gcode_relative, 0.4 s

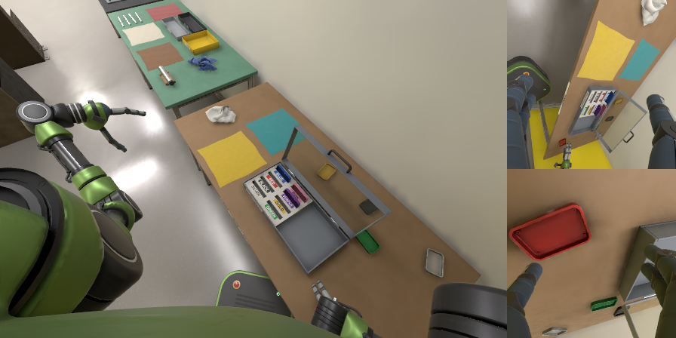R 140 -250 915, 40 -7 -91, 64 74 22, 117, tips 0 -68 145, 12 66 146, -12 66 146. L 525 552 1207, 31 -45 -84, 78 -39 49, 126, tips 0 75 145, 12 -74 147, -12 -74 147. Base. Camera 100 14 1774, 52 10 -85, 19 -98 0

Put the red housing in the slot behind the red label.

T1 G91 G1 X-19.6 Y-11.4 Z-15.0 A-2.7 B6.9 C6.8 S115.9
T2 G91 G1 X0.2 Y0.0 Z-0.1
